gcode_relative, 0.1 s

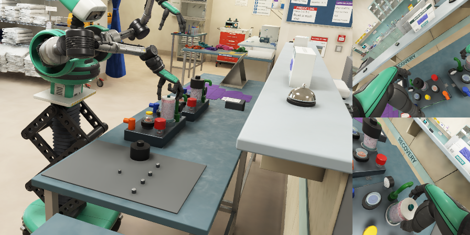R 510 -58 173, 1 -1 -100, 91 40 1, 64, tips 15 6 125, 24 85 126, 6 85 126, -10 42 58, -22 41 52. L 426 252 447, 0 0 -100, -100 0 0, 96, tips 15 12 123, 21 -106 124, 4 -106 125, -13 -107 122, -28 -104 102. Base. Camera 818 -1459 575, -18 93 -33, 97 21 8

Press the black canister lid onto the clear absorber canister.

T1 G91 G1 X-0.3 Y-0.9 Z7.8 A0.0 B0.0 C0.1 S68.3
T1 M100 (ring) 0.0 -0.2 1.8
T1 M100 (little) 0.4 -0.4 1.1
